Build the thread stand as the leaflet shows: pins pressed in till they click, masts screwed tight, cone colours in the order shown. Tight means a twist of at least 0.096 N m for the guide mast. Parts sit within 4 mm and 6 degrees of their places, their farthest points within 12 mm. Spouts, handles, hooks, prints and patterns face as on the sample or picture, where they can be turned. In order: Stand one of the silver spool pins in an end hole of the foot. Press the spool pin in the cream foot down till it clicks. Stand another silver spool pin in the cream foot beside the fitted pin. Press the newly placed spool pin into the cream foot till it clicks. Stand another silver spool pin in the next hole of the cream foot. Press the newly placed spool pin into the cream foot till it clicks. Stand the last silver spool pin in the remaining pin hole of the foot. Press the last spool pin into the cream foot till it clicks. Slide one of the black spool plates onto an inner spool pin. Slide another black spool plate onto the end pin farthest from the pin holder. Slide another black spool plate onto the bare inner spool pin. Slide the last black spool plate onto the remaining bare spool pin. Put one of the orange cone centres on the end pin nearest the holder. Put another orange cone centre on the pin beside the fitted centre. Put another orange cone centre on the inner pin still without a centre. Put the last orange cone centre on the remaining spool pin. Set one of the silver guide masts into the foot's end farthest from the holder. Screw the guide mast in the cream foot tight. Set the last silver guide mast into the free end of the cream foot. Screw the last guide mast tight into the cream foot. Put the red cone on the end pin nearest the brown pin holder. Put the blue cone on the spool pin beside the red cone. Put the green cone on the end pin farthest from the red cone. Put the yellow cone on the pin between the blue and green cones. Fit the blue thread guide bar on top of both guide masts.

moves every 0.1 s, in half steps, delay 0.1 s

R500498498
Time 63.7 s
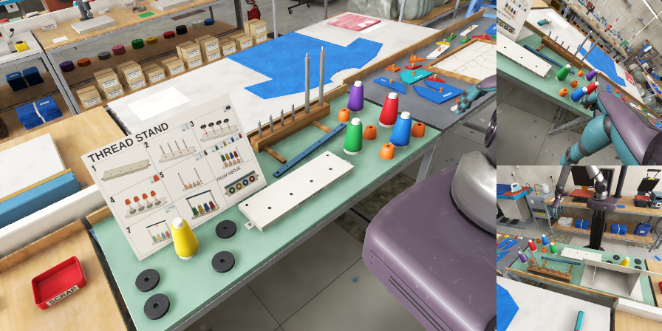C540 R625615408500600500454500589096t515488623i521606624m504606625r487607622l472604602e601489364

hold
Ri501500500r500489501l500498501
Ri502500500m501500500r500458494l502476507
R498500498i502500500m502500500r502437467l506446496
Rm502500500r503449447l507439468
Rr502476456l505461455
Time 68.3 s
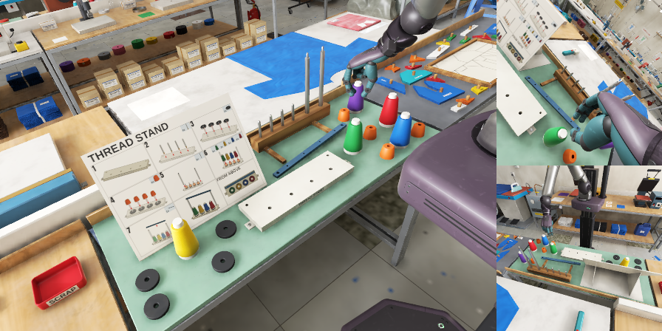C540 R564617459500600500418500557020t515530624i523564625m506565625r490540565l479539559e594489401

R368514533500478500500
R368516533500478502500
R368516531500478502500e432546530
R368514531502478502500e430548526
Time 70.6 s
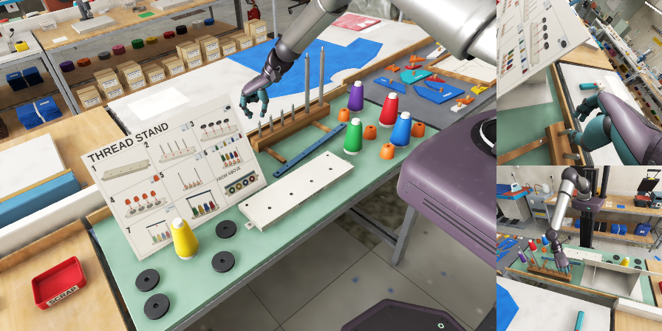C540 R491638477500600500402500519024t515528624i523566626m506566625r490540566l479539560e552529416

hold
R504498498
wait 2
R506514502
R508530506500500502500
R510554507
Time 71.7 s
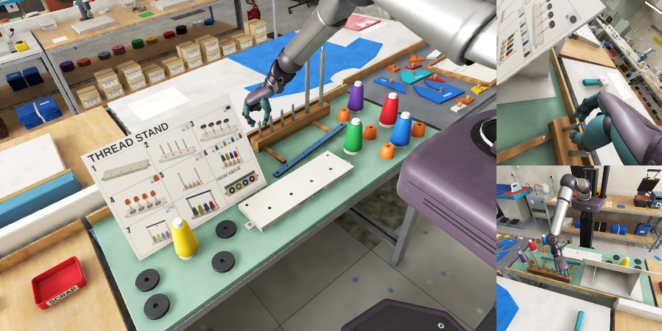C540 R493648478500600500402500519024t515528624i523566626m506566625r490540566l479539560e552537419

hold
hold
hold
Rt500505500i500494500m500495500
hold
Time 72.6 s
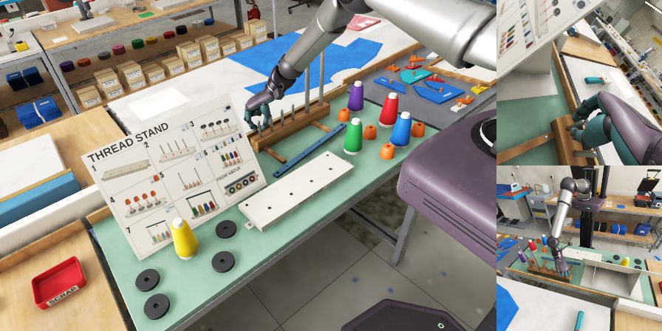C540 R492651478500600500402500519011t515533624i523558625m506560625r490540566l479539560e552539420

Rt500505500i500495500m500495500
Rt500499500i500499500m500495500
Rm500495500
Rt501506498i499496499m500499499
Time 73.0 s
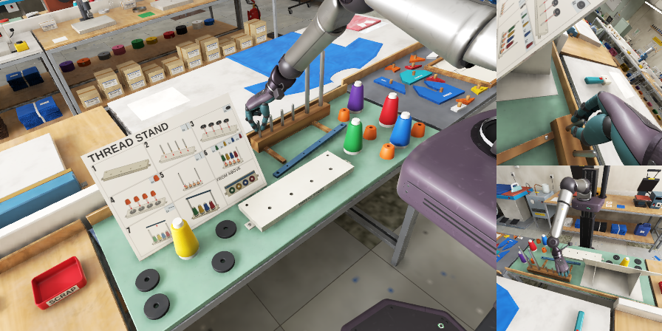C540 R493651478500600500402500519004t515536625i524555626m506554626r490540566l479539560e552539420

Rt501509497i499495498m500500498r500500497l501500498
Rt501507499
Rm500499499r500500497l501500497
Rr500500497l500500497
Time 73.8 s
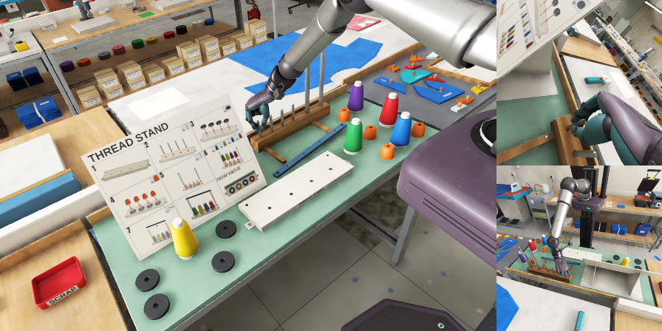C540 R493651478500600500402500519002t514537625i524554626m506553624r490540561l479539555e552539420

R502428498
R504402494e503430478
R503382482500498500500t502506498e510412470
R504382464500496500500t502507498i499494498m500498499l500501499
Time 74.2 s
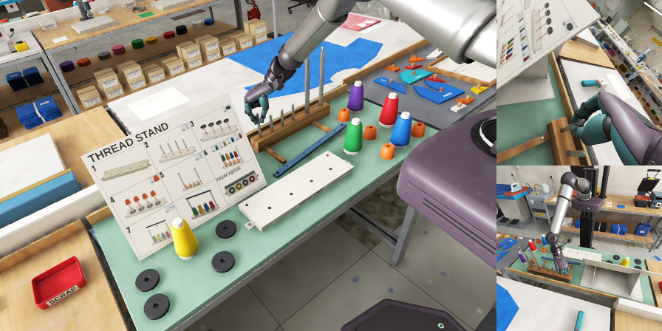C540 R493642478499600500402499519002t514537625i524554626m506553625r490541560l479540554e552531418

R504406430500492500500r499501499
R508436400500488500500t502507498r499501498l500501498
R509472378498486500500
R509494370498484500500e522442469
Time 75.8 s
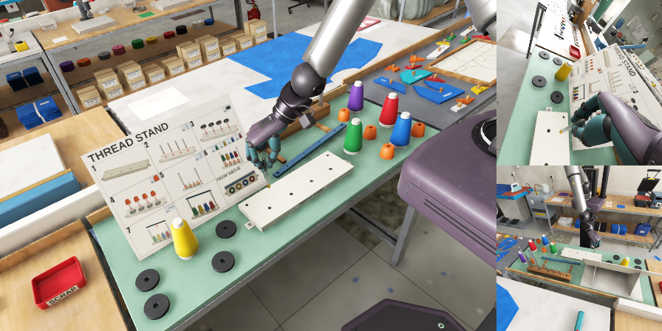C540 R496633403499600500401499489002t514537624i524554626m506553624r490542559l479541553e564504408

R504536494r500500499e466522498
Rl500501499e484514501
Rt502507498
R502498500r500501499
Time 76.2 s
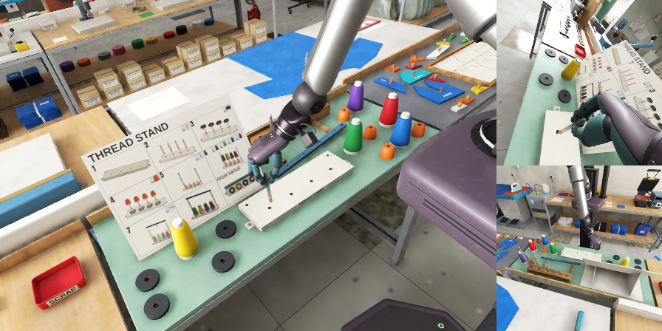C540 R496641400500600499401499487001t515537624i525554626m506553624r490542558l479541553e556508407

Ri498493498
hold
hold
R502510498500500506500
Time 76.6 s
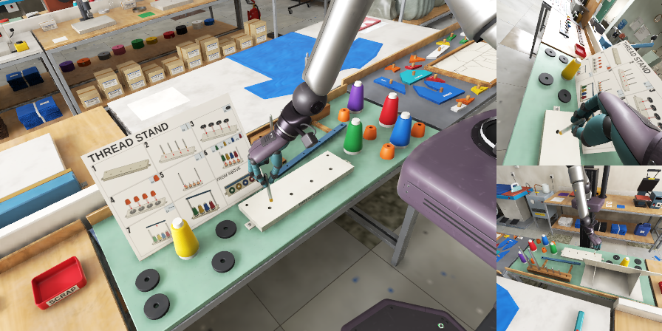C540 R496642401499600499401499487001t515537624i525553626m506553624r490542558l478541553e556508407

R502522498501500510500
R504530498501500512500
R504528500501500510500
R504522500
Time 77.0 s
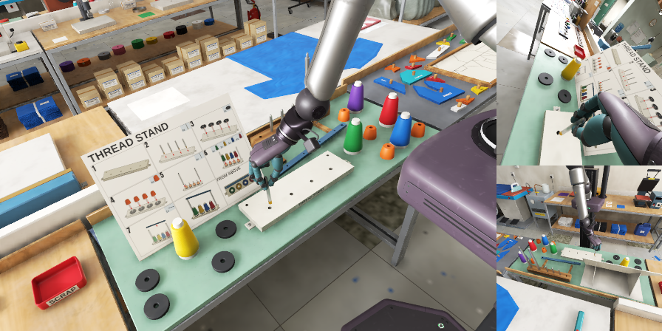C540 R496645400495600500401495487001t515537624i525553626m506553625r490542558l478541553e553511407

R504516498
hold
hold
hold
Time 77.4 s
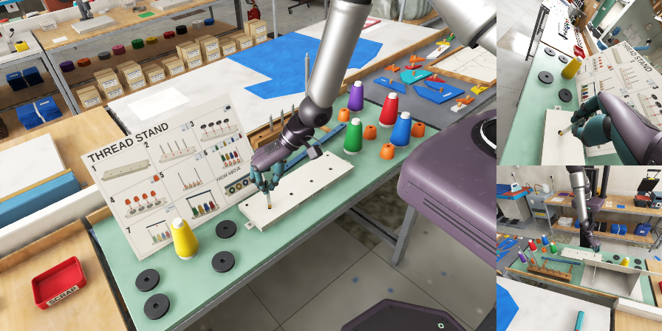C540 R496648400492600500401493487001t515537624i525553626m506553624r490542558l478541553e551514408

hold
R504496500
R504492500
R502488500
R502486498
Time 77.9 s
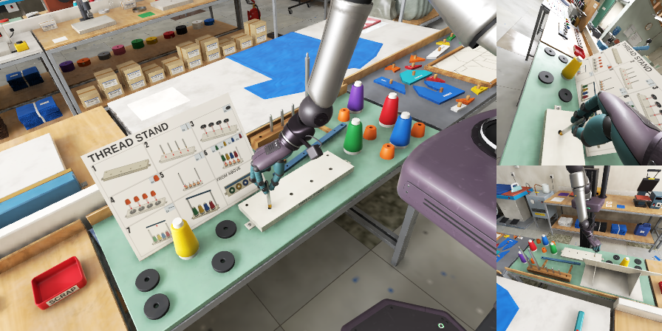C540 R496647400493600500401493487001t515537624i525553626m506553624r490542558l478541553e552513408

R502488498
hold
hold
hold
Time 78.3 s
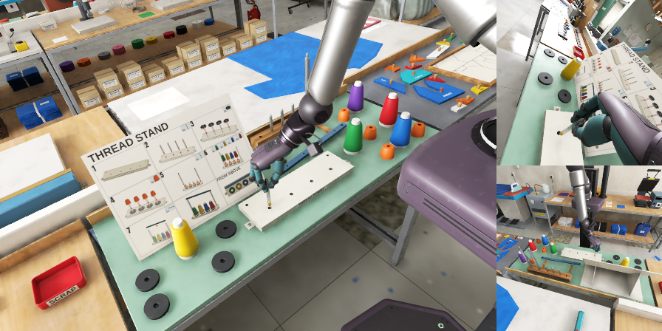C540 R496646400493600500401493487001t515537624i525553626m506553624r490542558l478541553e552512407

hold
hold
Rt504507498
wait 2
R504500500496500502500
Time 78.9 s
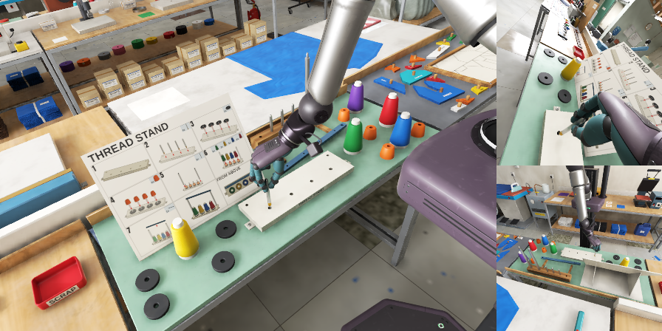C540 R496646400493600500401493487001t515537624i525553626m506553624r490542558l478541553e552512407

R504500500492500506500
R506504500490500505500
R506506500
R504510498496500502500
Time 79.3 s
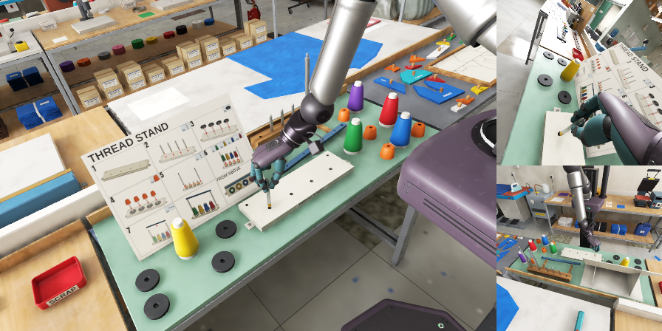C540 R496646400490599496401490488001t515537624i525553626m506553624r490542558l478541553e555514410

R502510498
R502508498
hold
hold
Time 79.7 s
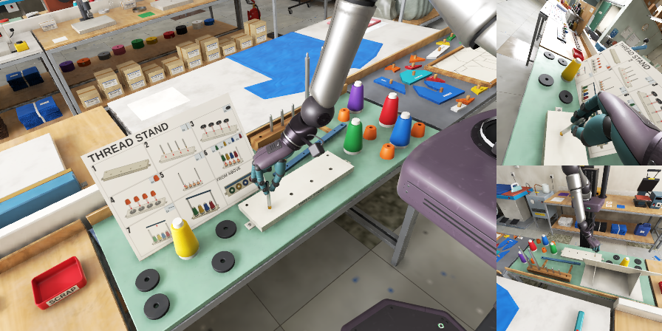C540 R496648400490599494401489488001t515537624i525553626m506553624r490542558l478541553e555516412

hold
R502502500
R502506500
R502510500
R502510498
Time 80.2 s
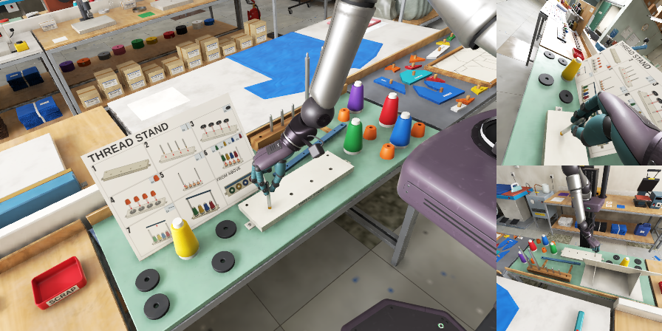C540 R496649400490599495401489488001t515537624i525553626m506553624r490542558l478541553e555517412

R504508498
hold
hold
hold
Rt501503499i499497499
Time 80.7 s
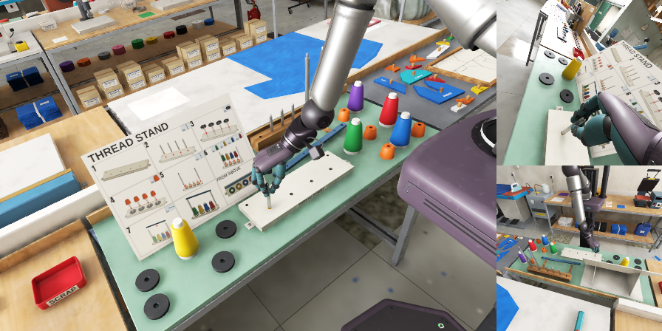C540 R496650400490599494401489488000t516537624i525553626m506553624r490542558l478541553e554518412

Rt499500500i500500501m500500501
Rt500498500i500502500m500502500
Rt500496500i500505500m500505500
Rt500489500i501515500m500513500r500500502l500500502
Rt500488500i501519499m500518500
Rt500492500i499511498m500512500r500497504l501497503
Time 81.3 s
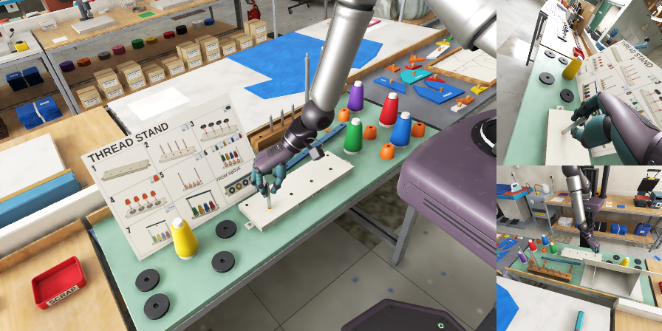C540 R497650400490599494401489488012t515533624i525560626m506558625r490542558l478541553e554518413

Ri498503499m500505500r500498504l501498503
Ri498498500m500500501r500500503l500500503
Rr500501503l500500503
R502496498500500498500i500499500r500500502
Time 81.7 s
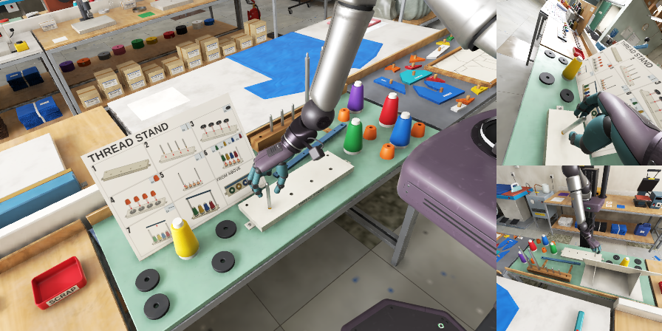C540 R497650400490599495401489488031t515525624i524570625m506570625r490541563l479539557e554518413

R500494498502500496500r500500502
R500492498505500490500r500499501l501500501
R498488498509500486500r500499501
R500484496509500484500l500500501
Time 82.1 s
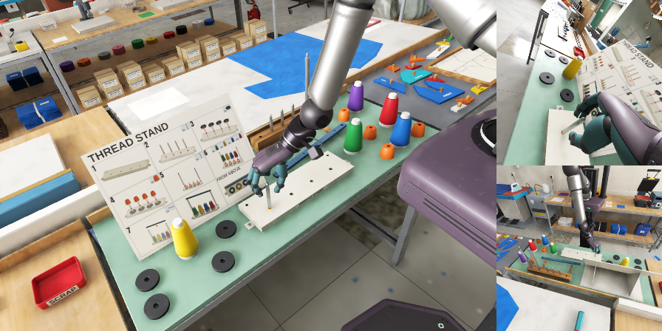C540 R496650400492600496401492488030t515525624i524569625m506570625r490541565l479539559e553517411

R502478492
R504480492502500494500
R504486494
hold
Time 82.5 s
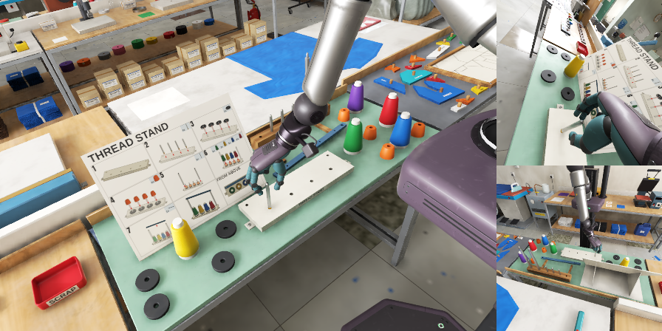C540 R497647400499600499401499488030t515525624i524569625m506570625r490540566l478539560e552512407

R504498498
hold
hold
R507498486
R512498473502498500500
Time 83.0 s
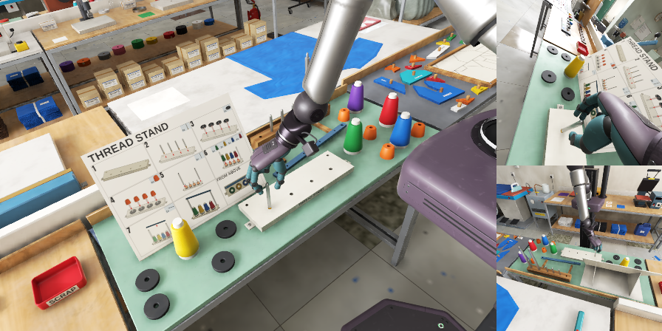C540 R497646399500600499401500488030t515525624i524569625m506570625r490540566l478539560e552511407

R518502457
R521506451
R518520461
R511532479
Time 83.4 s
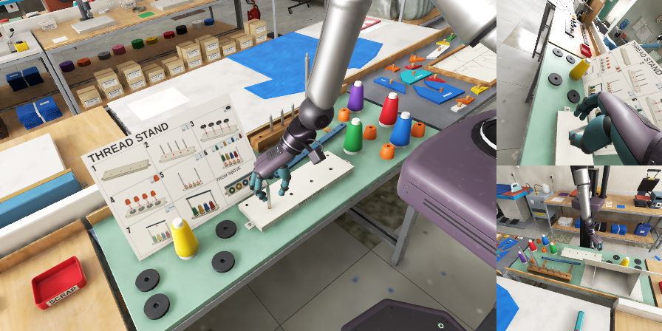C540 R499647392500600500401500487030t515525624i524569625m506570625r490540566l478539560e548510402

R504536492
R502530498
R502524500
R504524500
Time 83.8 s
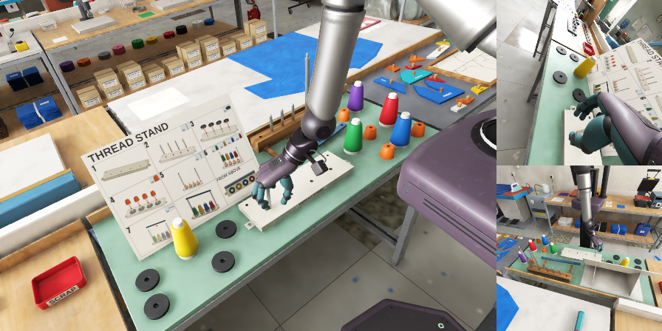C540 R500653391500600500401500487030t515525624i524569625m506570625r490540566l478539560e543514401

R506526500
R504526500l501500500
R506524498r500501501
hold
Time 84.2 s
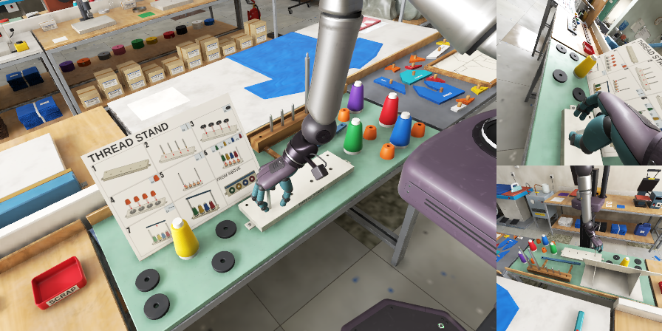C540 R499654391498600502401499486030t515525624i524569625m506570625r490540566l479539558e541516401

Rl501500502
Rl501500503
hold
hold
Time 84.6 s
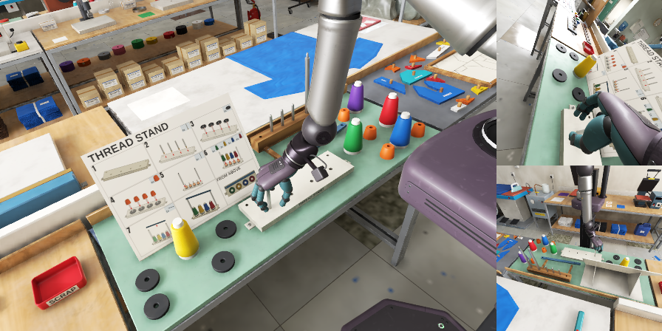C540 R499655391498600504401498486030t515525624i524569625m506570625r490541566l479538558e540517400

R508526496l501501504
R508530496
R510530497
Rl501501504
R512530495l501501505
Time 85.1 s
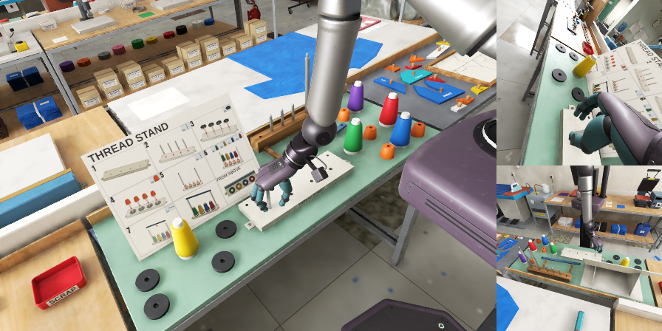C540 R499655392497600505401498486030t515525624i524569625m506570625r490541567l479539558e539517399

hold
Rl500501505
R510528493
R510516493l501501504
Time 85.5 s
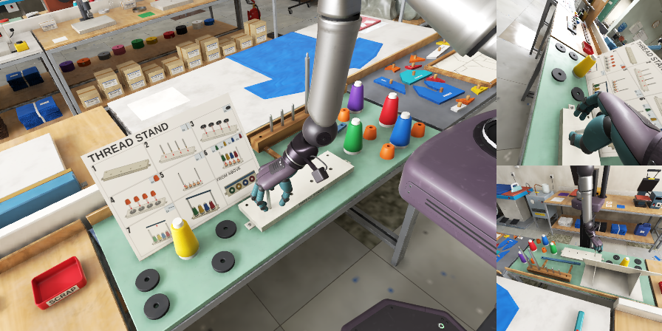C540 R499655392497600505401497486030t515525624i524569625m506570625r490541567l479539559e539517399

R510502493
R510486493
R508468496
R504436502r500499499
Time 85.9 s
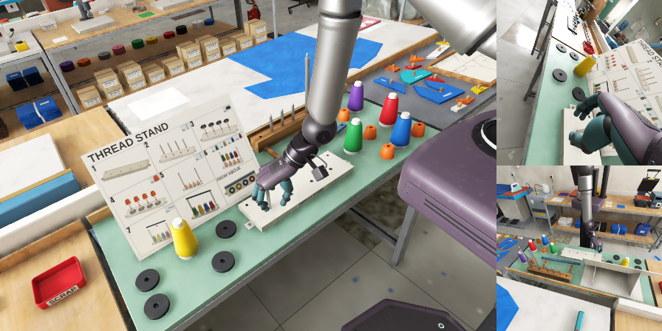C540 R500654391499600503401499487030t515525624i524569625m506570625r490541567l479540562e541516400

R503406510l500499498
R504394532
R507400554l500500498
R506426578500502500500l500500498e623476555
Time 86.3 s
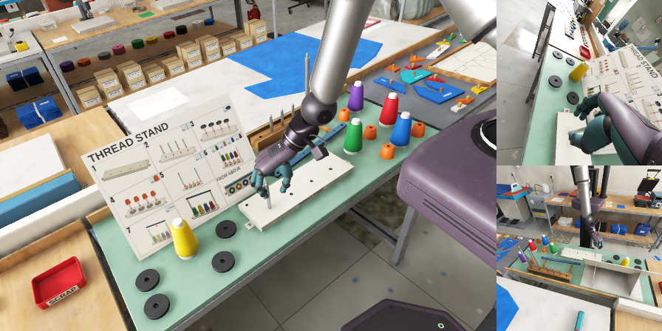C540 R500641393500600501401500487030t515525624i524569625m506570625r490540566l479539562e552505401

R505452592e586494541
R504474598500502500500e533498514
R506486607500502500500
R507492617
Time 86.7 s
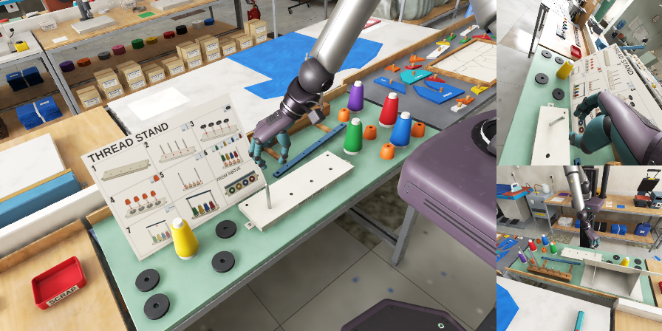C540 R500630408500600501401500488030t515525624i524569625m506570625r490540566l479539560e569501407

R509494627
R509494631500502500500
R509494631
R507494631500502500500
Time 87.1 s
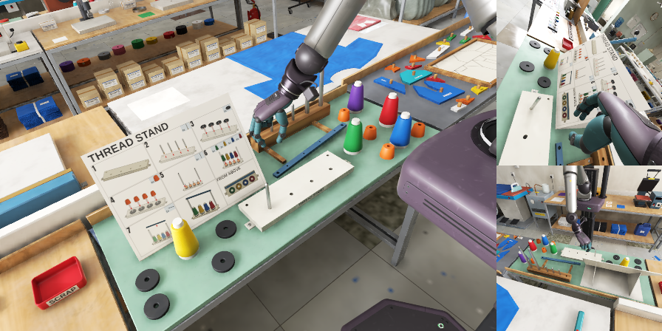C540 R501629430500600500401500489030t515525624i524569625m506570625r490540566l479539560e564502406

R507494631500502500500e486546531
R507494631e490554535
R509494631500504500500e492560540
R509494631e492568540
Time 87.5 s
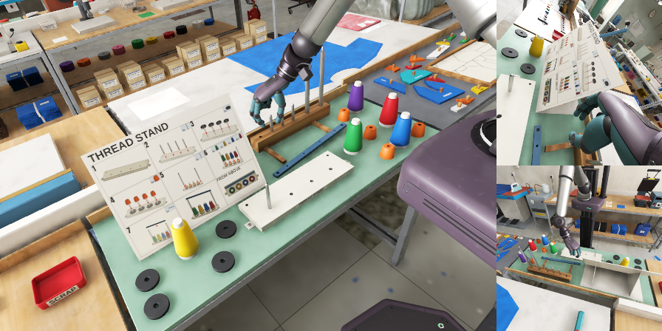C540 R502628453500600500401500490030t515525624i524569625m506570625r490540566l479539560e561510411

R507496631
R505506622502502500500
R506530603
R504552574
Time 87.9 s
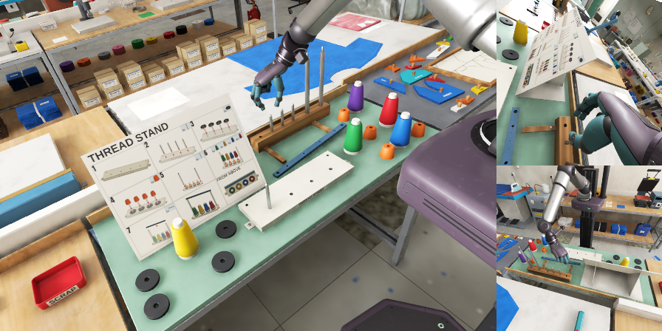C540 R503628476500600500400500491030t515525624i524569625m506570625r490540566l479539560e559523418

R504558540
R501546516
R502524502
hold
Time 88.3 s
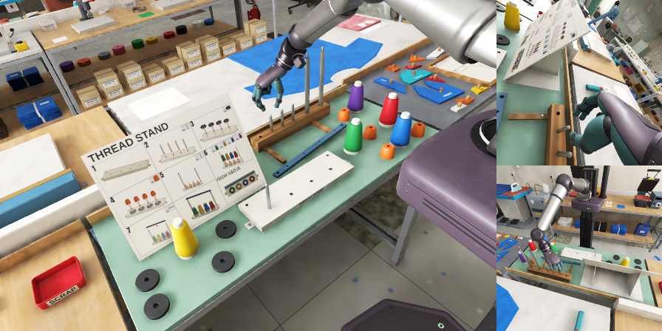C540 R503637485500600500400500492030t515525624i524569625m506570625r490540566l479539560e559537423

hold
R502500498
hold
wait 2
R502514496500502500500m500499500
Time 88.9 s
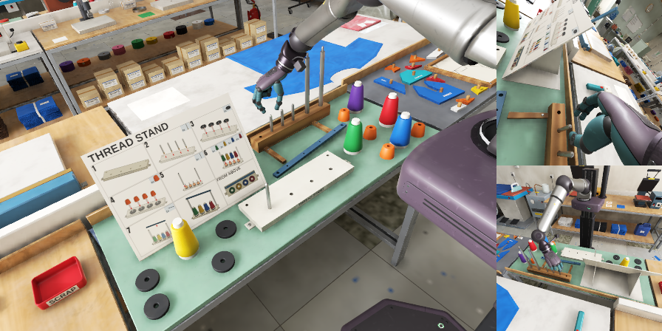C540 R503638486500600500400500492030t515525624i524569625m506570625r490540566l479539560e558538423

R502532496t500504499i500498499m500497499r500501499l500500499
R500552496t500503500i500497500m500497500r500501500l500499500
R500560498i500499500m500499500l500500499
R502556498t500505499i500498500m500498499r500500498l500500498e505550512
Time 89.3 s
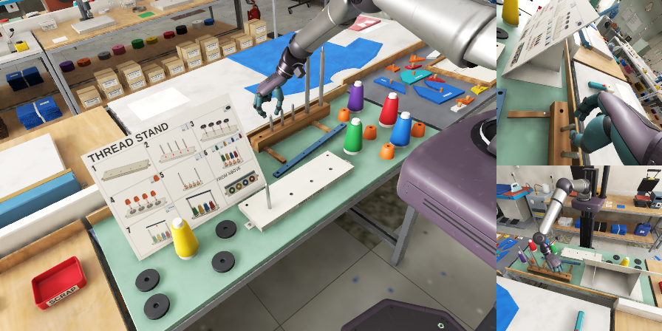C540 R503644485500600500400500493025t515527624i524567625m506567625r490541565l479539559e558541424

R502544498t499500500i500499500m500499500r500500501l500501500
Rt500503499i500498499m500497499r500500499l500500499
R502510498t500499500i500501500m500500501r500500501l500500501
Rt500504500i500498500m500498500r500500499l501500499
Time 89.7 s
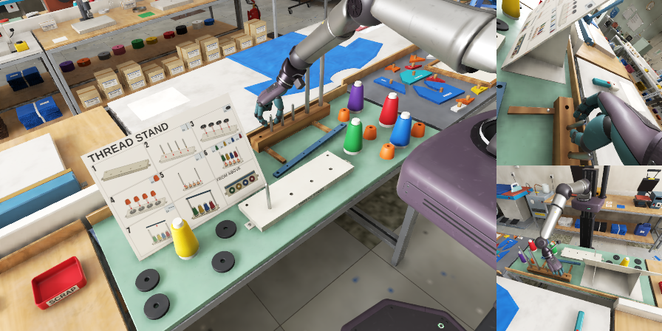C540 R503652485500600500400500493021t515530623i524566625m506565625r490541565l478539558e559548425

Rt500504500m500499500r500500497l501501497
Rm500498499l501501497
Rt500501501i500497500m500496500r500500502l500500502
Rt500501501i500497500
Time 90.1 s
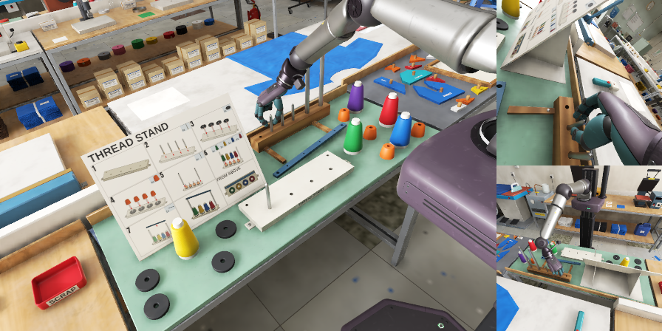C540 R503652485500600500400500493016t515533623i524564625m506564624r490541562l479540556e559548425

Ri500497501m500497501l500499503
Rt500503500i500497500m500496500
Rt500504500i500496500m500495500
Ri500495500m500495500
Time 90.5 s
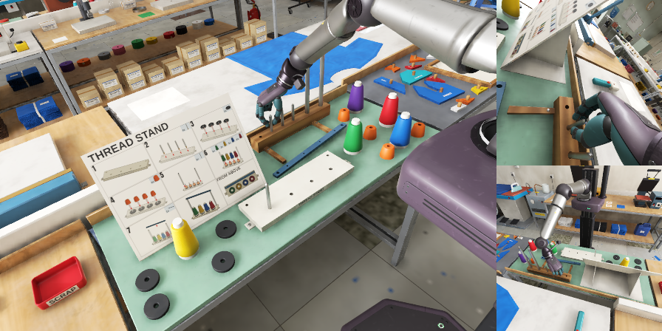C540 R503652485500600500400500493010t515535624i524560625m506559625r490540566l479539559e559548425

Rt500504500i500496500m500495500
Rt500499500i500495500m500495500
Ri500495500m500499500
Ri500494500m500501500
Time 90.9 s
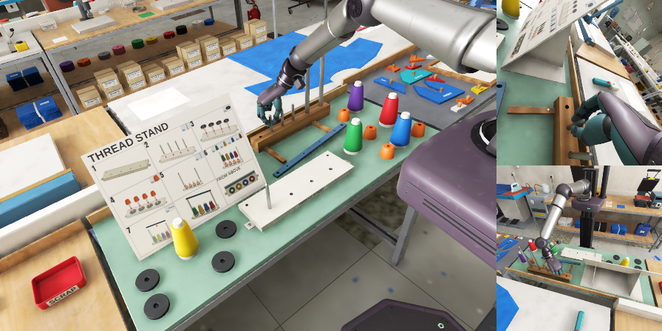C540 R503652485500600500400500493004t515536625i524555626m506554626r490540566l479539559e559548425

Rt500506499i499499499m500498499
Rt501510497m500496498r500500497l500501498
Rt501507498m500497499
Ri500498499m500497499l501500497
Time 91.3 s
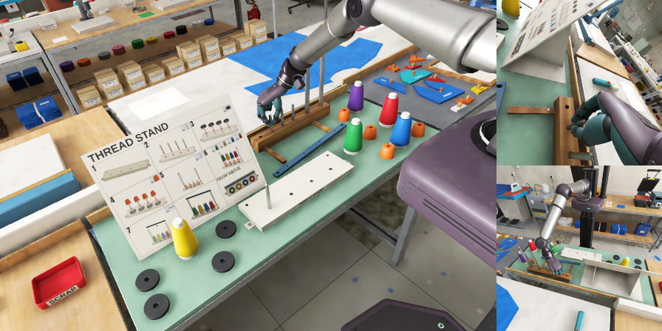C540 R503652485500600500400500493002t515537624i524555626m506554625r490541564l479539558e559548425

Rt500505499i500496499r500500497l500500498
Rl500500498
Ri499497499l500501498
Rm499496498r499501498
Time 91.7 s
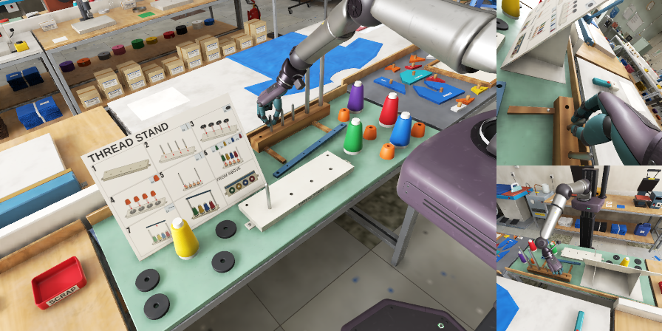C540 R503652485500600500400500493002t516537624i524554625m507554626r490540561l479540556e559548425

R502496498t500506498
R502482498l500500499
R502460498r500501499
R502426498
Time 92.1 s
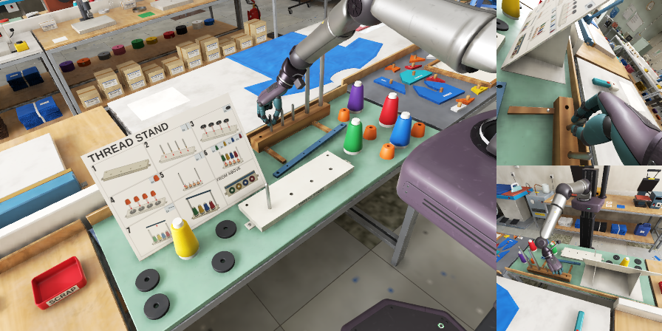C540 R503651485500600500400500493001t516538624i524555625m506553625r490541560l478540554e559547425

R502402492
R506396466
R510410432t499506498i499496499
R516442399498498500500t499507498r500500499l500501499e516386461
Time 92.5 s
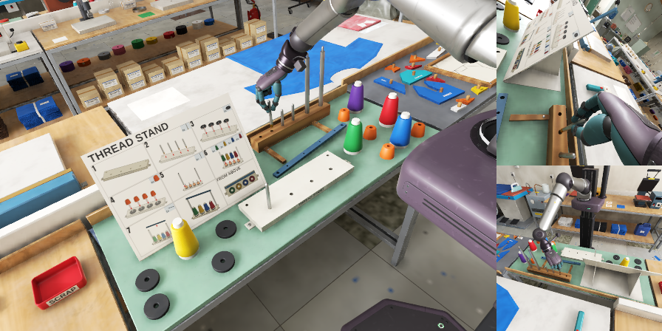C540 R503635482500600501400500493001t516538624i524555625m506553625r490542559l478540554e559535422

R517472377498496500500
R520492367
R520498363500496500500r500501499l501500499
R520500361500496500500
